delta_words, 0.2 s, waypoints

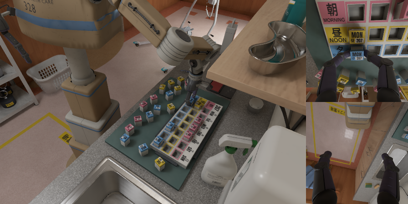R -492 366 601, 0 100 0, 94 0 -35, 126, tips 0 -74 146, 0 74 147. L 193 675 697, 0 100 0, -56 0 -83, 28, tips 0 23 146, 0 -22 146. Base. Camera 1640, 1 70 71, 100 -1 0

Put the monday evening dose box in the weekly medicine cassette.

R right 1 tipaway 0 L right 1 up 1 away 1 tipaway 0 open 4t500503500i500497500 B500500500
